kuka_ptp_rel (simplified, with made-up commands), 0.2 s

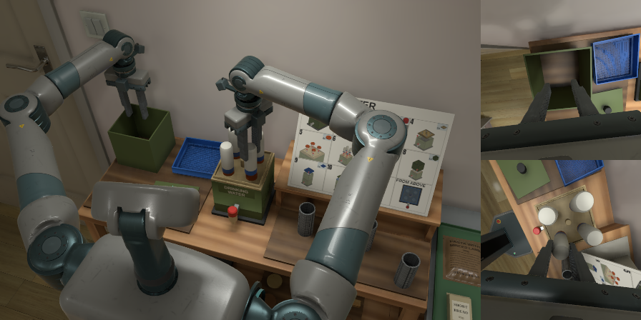R joints 105 12 -89 90 -76 93 -165, 585 33 264, 0 1 -100, 90 -44 0, 35. L joints 99 51 -94 71 -86 94 -157, 696 467 198, 0 0 -100, 6 -100 0, 46. Torso joints 747. Base. Camera -257 -295 1175, 64 27 -72, 35 -94 -4

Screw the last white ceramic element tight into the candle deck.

R: PTP_REL {A1 -0.32, A2 0.05, A3 -0.16, A4 0.21, A5 -0.30, A6 -0.25, A7 0.11}
R: GRIP(0.0)
L: PTP_REL {A1 -0.01, A2 -0.01, A3 0.00, A4 -0.05, A5 0.00, A6 -0.01, A7 -0.03}
